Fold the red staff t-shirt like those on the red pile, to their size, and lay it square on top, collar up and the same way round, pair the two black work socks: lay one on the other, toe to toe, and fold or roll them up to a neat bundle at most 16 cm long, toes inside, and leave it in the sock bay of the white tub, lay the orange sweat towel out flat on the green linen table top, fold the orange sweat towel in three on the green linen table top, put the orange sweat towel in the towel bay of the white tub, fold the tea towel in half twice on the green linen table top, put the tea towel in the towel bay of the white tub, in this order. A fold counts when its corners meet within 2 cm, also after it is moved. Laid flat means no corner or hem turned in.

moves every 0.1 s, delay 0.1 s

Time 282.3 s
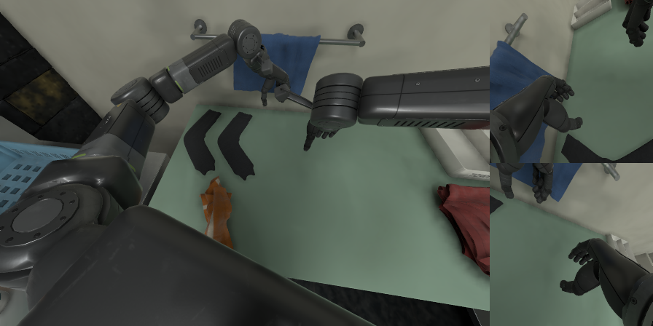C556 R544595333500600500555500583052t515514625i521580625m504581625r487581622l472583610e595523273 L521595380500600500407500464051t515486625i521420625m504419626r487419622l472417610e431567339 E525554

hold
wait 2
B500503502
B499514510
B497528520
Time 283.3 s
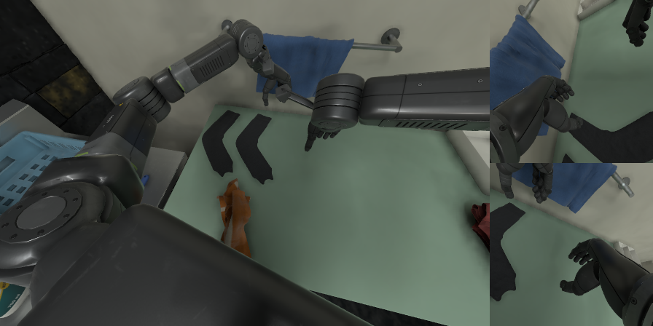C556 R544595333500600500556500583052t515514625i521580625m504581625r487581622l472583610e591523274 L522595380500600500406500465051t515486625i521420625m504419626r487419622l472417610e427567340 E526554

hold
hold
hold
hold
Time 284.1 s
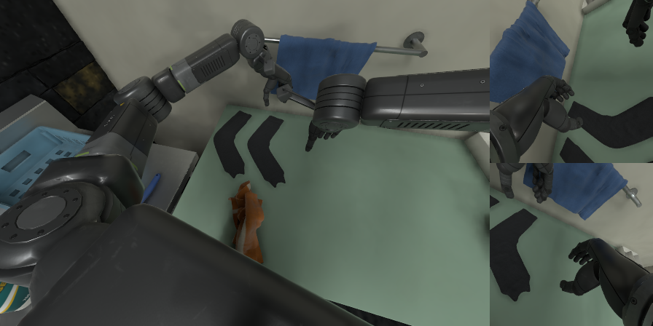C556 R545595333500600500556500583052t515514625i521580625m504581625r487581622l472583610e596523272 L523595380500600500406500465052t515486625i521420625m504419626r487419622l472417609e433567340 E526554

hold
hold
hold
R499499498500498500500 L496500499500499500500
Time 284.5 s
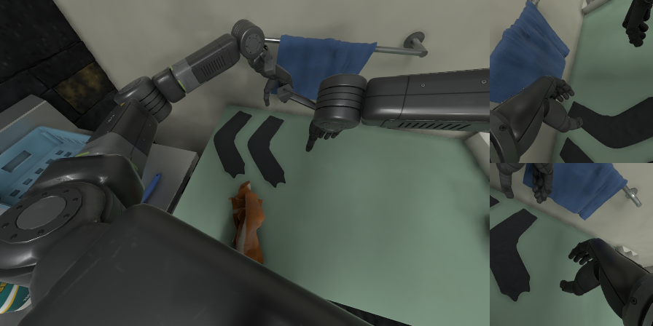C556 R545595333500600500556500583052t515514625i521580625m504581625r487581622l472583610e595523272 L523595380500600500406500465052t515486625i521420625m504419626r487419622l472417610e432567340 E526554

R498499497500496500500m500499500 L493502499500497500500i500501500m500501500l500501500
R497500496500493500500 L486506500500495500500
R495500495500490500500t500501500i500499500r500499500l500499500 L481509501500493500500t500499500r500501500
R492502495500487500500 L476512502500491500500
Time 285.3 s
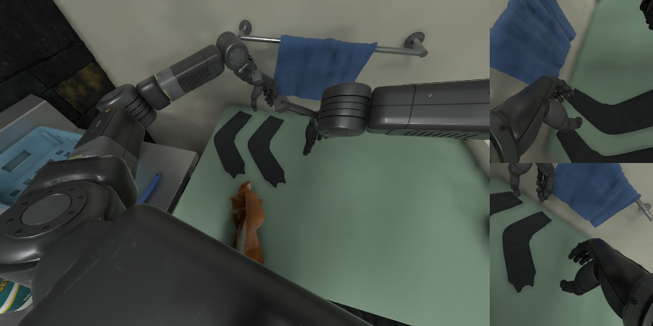C556 R541597331500600500536500593050t515514625i521579625m504580625r487580622l472582610e598525270 L510601382500600500413500451050t515486625i521421625m504421626r487420622l472419610e421570336 E526554

R482508499500485500500r500499500e497505505 L478514503500489500500t500498500i500502500r500501500l500501500
R481509499500485500500i500499500m500499500e495504506 L479514503500489500500t500496500i500503500m500502500r500501500
R480510500500485500500r500499500l500499500 L480514503500489500500t500499500i500501500m500501500r500502500l500501500
R478511500500485501500t500505500i500497500m500498500 L481514503500490500500t500501500
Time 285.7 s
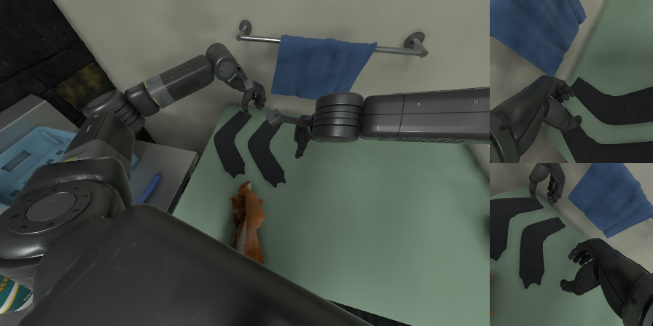C556 R534600331501600500517500599049t515515625i521579625m504579625r487579622l472581610e597527272 L502607383500600500421500439044t515482625i521423625m504423626r487422622l472420609e414571333 E526554

R477512501500485501500t500501500i500499500m500499500r500499500 L483514503500490501500t500501500m500501500l500501500
R476513502501485501500 L485514503500490501500
R475513503501485500500t500499500r500499500l500499500 L486514504500490500500r500501500l500501500
R475514503500485500500e485509513 L488514508500492500500
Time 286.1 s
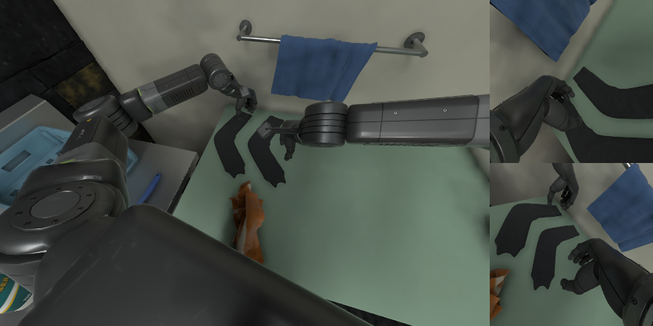C556 R525605332500600500497500600045t515517625i521577625m504577625r487578622l472580610e595531276 L495613385500600500430500428043t515483625i521424625m504424625r487423622l472421609e409573330 E526554

R474514504500485500500t500501500i500499500r500499500 L490514515500494500500t500499500i500501500m500501500l500501500
R474515504500485500500m500499500 L493514524500495501500
R473516505500485500500m500499500r500499500l500499500 L495514531499495501500r500501500l500501500
R472516506501486501500i500499500m500499500 L497513536499495501500
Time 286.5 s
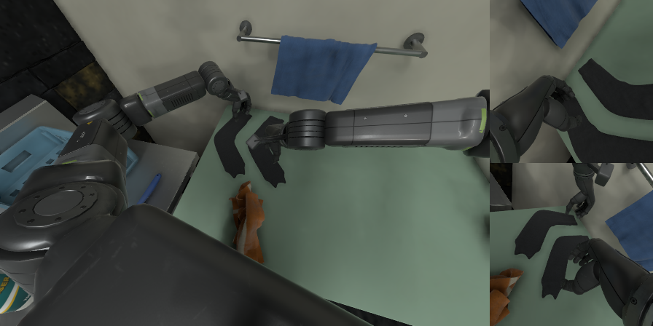C556 R515611334500600500476500597045t515517625i521577625m504577625r488577622l472579610e590535281 L491619391500600499437499422042t515482625i521425625m504425625r487424622l472422609e410575330 E526554

R469517507501487501500r500498500l500499500 L499513539499495500500t500499500i500501500l501501500
R462520508502487501500t500505500i500497500m500499500r500499500e472518517 L500514540500495500500m500501500e527502511
R456523510503487501500t500502500i500498500m500498500r500498500l500499500e468528518 L501515538500495500500r500501500l500501500
R455528511503488502500t500505499i500497500r500499500l500499500e473547515 L503517534500495501500
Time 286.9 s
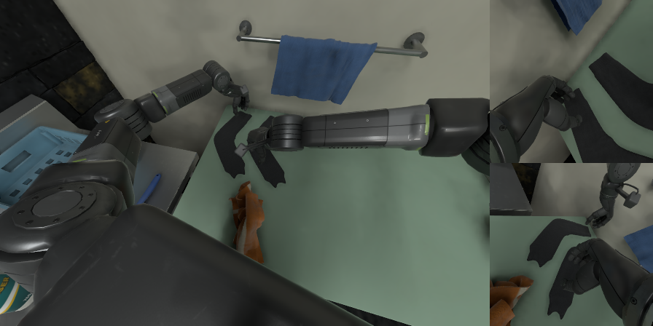C556 R503618337500600500459499591042t515518625i521575625m504576625r488576622l472578610e581541286 L490625406500600497442497418041t515481625i521426625m504425625r487425622l473423609e419576333 E526554

R459531511503489502500t500499500i501500500l500499500e477561510 L504519528500495501500
R471534508502491502500t500499500i500501500e484563503 L506521521
R483534505502494501500i500501500e489557497 L505522515
R494528501e495543495 L504519508
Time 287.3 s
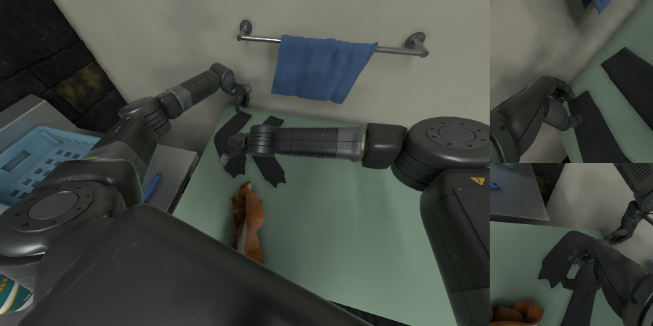C556 R487630341498600503446496584039t515520624i521574625m504574625r488575622l472577609e572560290 L491633417499600496447496415040t515481625i521426625m504426625r487425622l472423609e431578336 E526554

R498519500e497529495 L502512505
R500509499 L501505501
L501500500
hold
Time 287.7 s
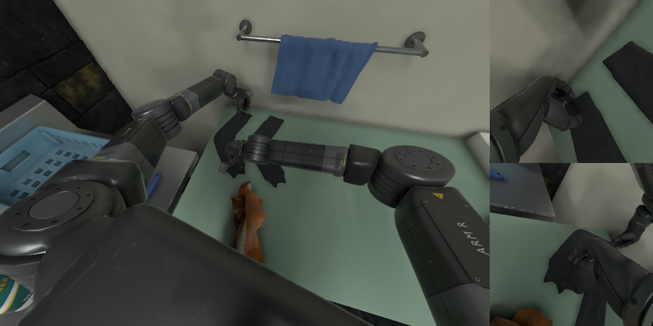C556 R485639342497600504444495583039t515520624i521574625m504574625r488575622l472577609e571573288 L492639420499600497447496415040t515481625i521426625m504426625r487425622l472423609e436580337 E526554

R501499499
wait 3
L500498498
hold
L500498498
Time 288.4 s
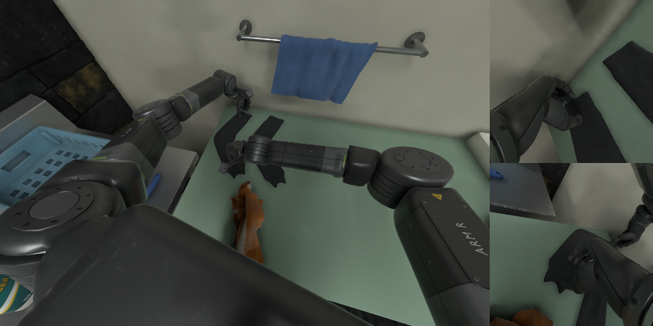C556 R485639342497600504444495583040t515520624i521574625m504574625r488575622l472577609e571573288 L492639421499600497447497415040t515481625i521426625m504426625r487425622l472423609e437580337 E526554

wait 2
R500501499 L501501498
R499504499e497511498 L501504497
R498507499e497516496 L502506496
R498507499e497517496 L502506496
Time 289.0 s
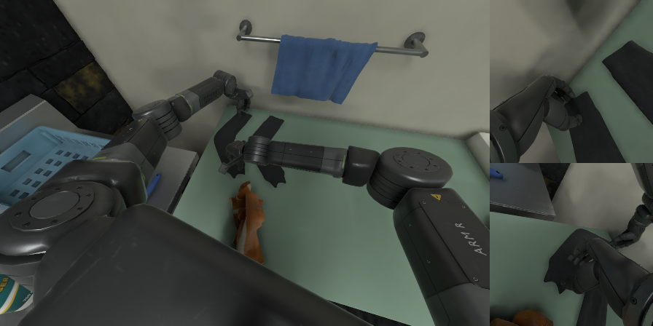C556 R485640342497600504444495583040t515520624i521574625m504574625r488575622l472577609e571574288 L492640420499600497447497415040t515481625i521426625m504426625r487425622l472423609e436580337 E526554

R499506499e498514496 L502506497
R500506499e498514496 L501506497
R501505499e498512496 L500505498
R501505499e498512496 L500504498
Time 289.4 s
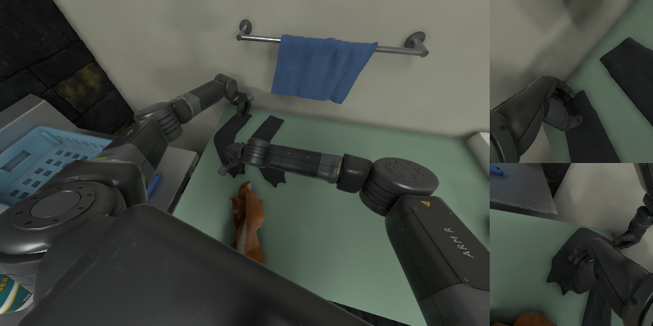C556 R484642342497600504444495583040t515520624i521574625m504574625r488575622l472577609e570580286 L492642420499600497447497415040t515481625i521426625m504426625r487425622l472423609e437581336 E526554

R500503499e498511496 L500502499
R500503498e498511496 L500502499
hold
hold
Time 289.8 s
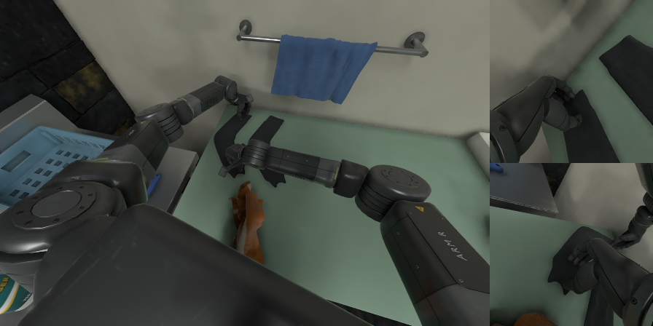C556 R484644343497600504444495583040t515520624i521574625m504574625r488575622l472577609e569584285 L492644420499600497447497415040t515481625i521426625m504426625r487425622l472423609e437582337 E526554

hold
R500501500t501501500i500498500m500498500r500497500l500498500e498505498 L500501497t500497500i500502500m500502500r500502500l500502500
R500501501t501508499i500496499r500494500l500493500e498508497 L499501497t500491499i500504500r500506500l500506500
R499501501t502518496i500491498m500495499e497510496 L498501496t501481496i500509498m500505499r500506500l500506500
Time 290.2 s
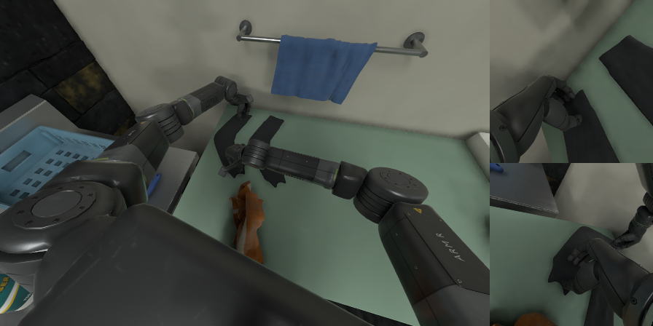C556 R484644343497600504444495583038t515520624i521573625m504573625r488573622l472576610e569585285 L492644420499600497447497415038t515480625i521427625m504427625r487427622l472424609e437582337 E526554

R499501501t503529492i499486497m500493498r500496500e497509497 L498501496t502472491i500516496m500508498r500505500l500505500
R498501501t502525492i499487497m500492498r500497500l500497500e497506498 L498501495t502475491i499515496m500509498r500504500l500504500
R499499501t501516494i500489497m500493498r500495500l500496500 L498500496t502485494i499511497m500507498r500504500l500505500
R499499500t500508498i500492498m500494499r500494500l500494500 L498499496t501494498i500506499m501506499r500505500l501505500
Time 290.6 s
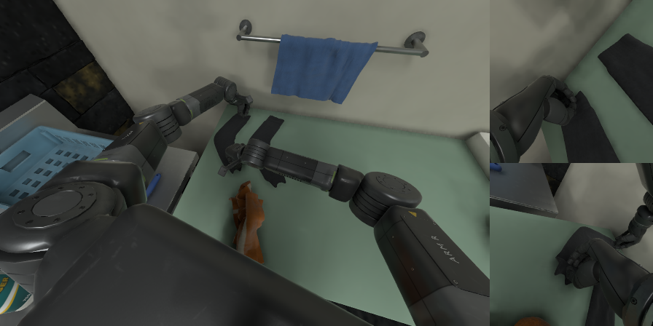C556 R484645343497600504444495583002t517546618i520560623m504565623r488567622l472569610e568588283 L492644418499600497447497415000t517451616i520442622m504436623r487434622l472431609e436582336 E526554

R499499501m500495500r500495500 L499498496i500506499m501505500r500505500l501505500
R499499501t501508497i500491498m500496500r500496500l501496500 L499498496t501496499r500504500l500504500
R499499501t501509496i500489497m500496499r500496500l501496500 L499499496t501494499i500507499m500504500r500504500l500504500
R499499501l500496500 L499499496t501495499r500503500l500503500
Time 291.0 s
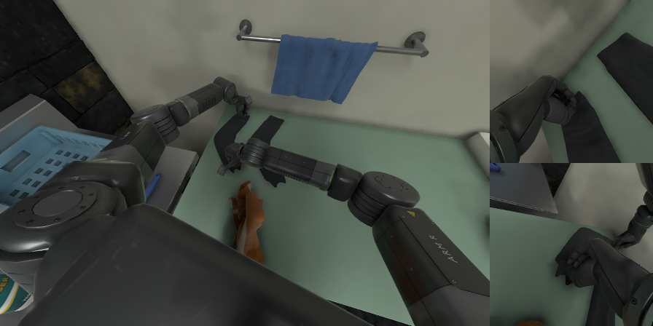C556 R483644344497600504444495583000t517547619i521560624m504559623r488561622l472563610e567588284 L491644418499600497447497415000t517451617i521443623m505441623r487439622l472438610e434582336 E526554

R499499501t501510496i499489497m500497500r500497500 Lt501493497i499510497m500504499r500504500l500503500
R499499501t501512495i499488496m500497500l500498500 L499499496t501492497m500504499r500504500l500503500
R499499501t501513494i499487496m500497500r500498500l500498500 Li499511496l500503500
R499499501t501514493i499486495m500497499r500497500l500497500 L498499497t502490495i500512495m500504499
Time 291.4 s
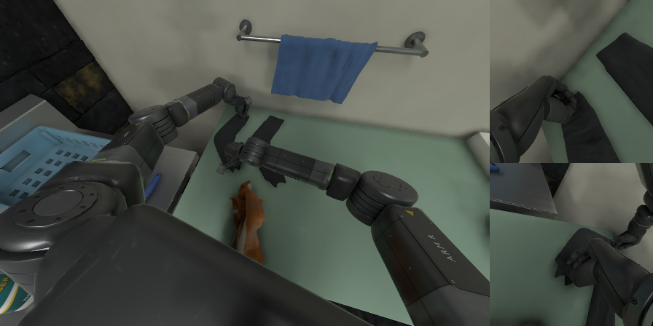C556 R482644345497600504444495583000t517547619i521559624m504556623r488558622l472560610e566588284 L491644417499600497447497415000t516450618i520443624m505444623r487444622l472442610e433583336 E526554

R498500501m500497499 L499499497t502490495i500513495m500504499r500502500l500502500
R499500501t501515493i499486495m500497499 L499499497t502491496
Rr500499500 Li499512496m500503500
Rr500499500l500499500 Lt499514506i500498501m500497502r500497500l500497500
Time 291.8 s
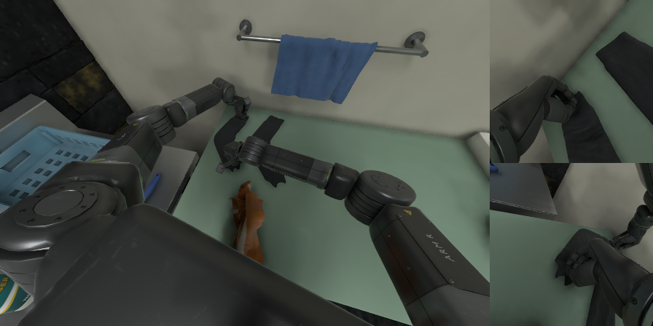C556 R482644346497600504444495583000t517547620i521558625m504555623r488555622l472557610e566588284 L490644416499600497447497415000t516449618i521443624m504446623r487446622l472444610e432583335 E526554

Rt501515493m501497499 Lt500510505i500499500r500500499l500501500
Ri499485494m501496499r500499500l500499500 Lt501500501i500504498m500500501r500501500
Rt501516492 Lt500501502i500502501m500503501r500505500l500506500
Rr500499500 Ll500506500
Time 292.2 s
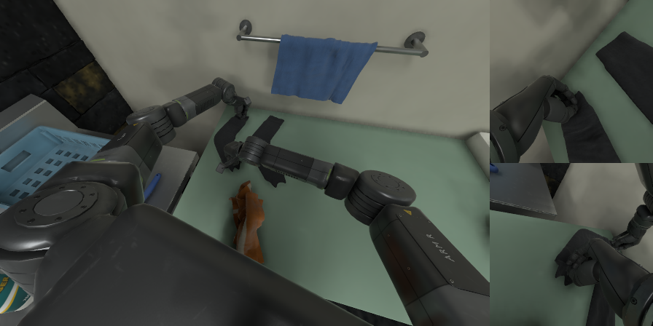C556 R482644346497600504444495583000t517547620i521558625m504555623r488554622l472556610e566588285 L490644416499600497447497415000t516456622i521444624m504445624r487446622l472445610e432583335 E526554

Rl500499500 Lt499501502i500502501m500504501r500505500l501506500
Lt500497500i500504500m500504500r500505500
Lt500496500i500505500m500505500
Lt500495500i500505500m500505500
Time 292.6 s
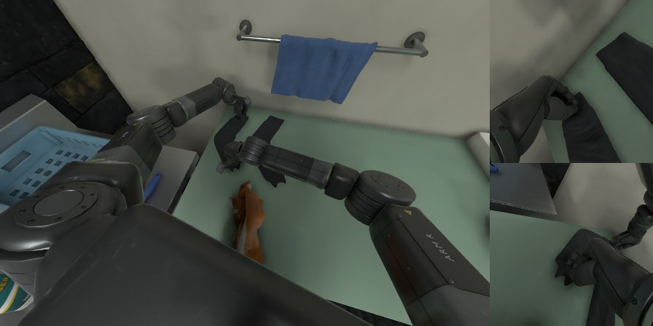C556 R482644346497600504444495583000t517547620i520558625m504555623r488553622l472555610e566588285 L490644416499600497447497415000t515457625i521447626m504449625r487452622l473451610e432583335 E526554

Li500506499
L500501498t502488496i499508497m500504498
Lt503474490i498515494m500508496
Lt504466484i498519491m501510495
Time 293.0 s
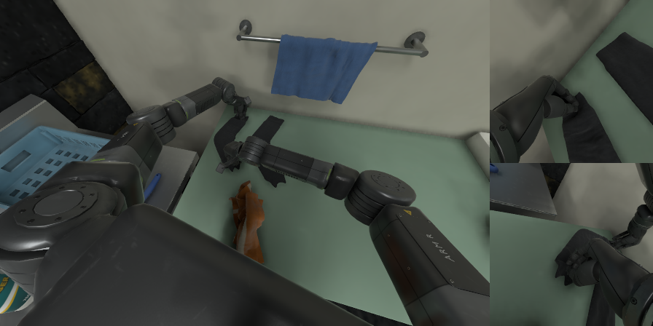C556 R482644346497600504444495583000t517547620i520558625m504555623r488553622l472555610e566588285 L490644416499600497447497415000t514457625i521449626m504452626r487453622l473451610e432583335 E526554

hold
Ri500484494
hold
Li498521491
Rt501517492r500499500
